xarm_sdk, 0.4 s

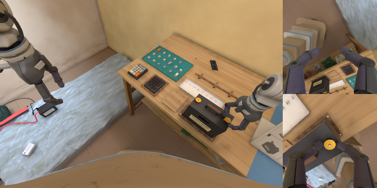R 273 -376 145, 0 0 -100, -99 -12 0, 31, tips 0 -24 146, 0 23 146. L 299 261 324, 0 0 -100, 97 26 0, 47, tips 0 32 146, 0 -32 147. Base. Head 0 57. Camera 86 -1 645, 54 0 -84, 0 -100 0
right.set_servo_cartesian([273.0, -375.6, 145.3, -179.8, 0.2, -82.8])
right.set_gripper_position(206)
right.move_thumb(0.0, -23.9, 145.9)
right.move_index(0.0, 23.3, 146.4)
left.set_servo_cartesian([299.1, 261.0, 323.7, 179.9, 0.1, 105.1])
left.set_gripper_position(315)
left.move_thumb(0.0, 31.8, 146.1)
left.move_index(0.0, -31.5, 146.8)
base.move(0.0, 0.0, 0.0)
head.move(0.1, 57.3)

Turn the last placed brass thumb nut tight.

right.set_servo_cartesian([273.0, -376.3, 144.8, -179.9, 0.0, -88.4])
right.set_gripper_position(133)
right.move_thumb(0.0, -17.7, 145.9)
right.move_index(0.0, 18.2, 146.4)
left.set_servo_cartesian([298.9, 261.0, 323.7, 180.0, 0.1, 105.1])
left.set_gripper_position(314)
left.move_thumb(0.0, 32.3, 146.1)
left.move_index(0.0, -31.8, 146.8)
base.move(-0.1, 0.3, 0.0)
